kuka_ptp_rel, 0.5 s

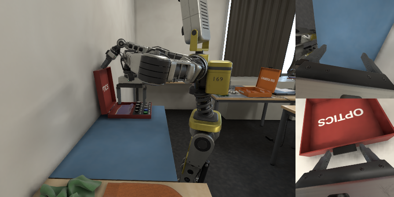R joints 100 6 -76 38 -104 68 -168, 714 -63 360, 60 22 -77, -34 94 1, 90. L joints 118 79 -107 132 101 -94 -23, 309 293 231, 0 0 -100, 97 25 0, 110. Torso joints 481. Base. Camera -39 959 466, 36 -89 -28, -93 -37 0

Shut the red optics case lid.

R: PTP_REL {A1 -0.06, A2 -0.08, A3 -0.05, A4 -0.25, A5 0.00, A6 -0.03, A7 -0.33}
R: GRIP(84.0)
